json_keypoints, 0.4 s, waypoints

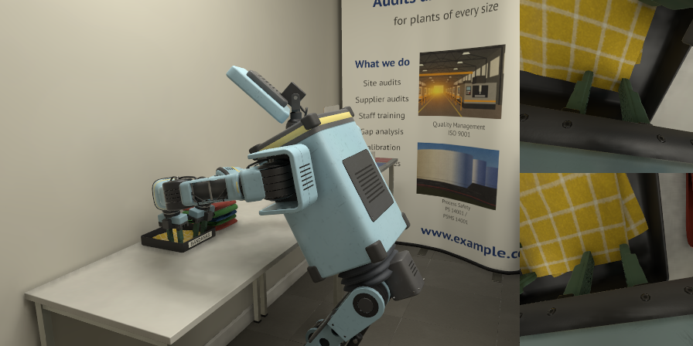R 595 -49 21, 21 0 -98, -4 -100 -1, 36. L 616 70 19, -1 -7 -100, -100 1 1, 36. Base. Camera -530 1349 616, 50 -85 -19, -87 -50 -4
{"right": {"points": [569.9, -49.3, 138.5, 596.3, -20.9, 21.5, 594.1, -76.7, 20.8]}, "left": {"points": [617.5, 78.4, 138.5, 587.8, 70.4, 19.2, 643.7, 70.1, 18.4]}, "base": [0.0, 0.0, 0.000]}

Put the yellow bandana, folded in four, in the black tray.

{"right": {"points": [571.6, -48.5, 134.4, 597.8, -19.9, 17.5, 596.0, -75.7, 16.8]}, "left": {"points": [618.6, 76.7, 134.5, 588.8, 68.6, 15.2, 644.7, 68.3, 14.3]}, "base": [0.1, 0.0, 0.000]}
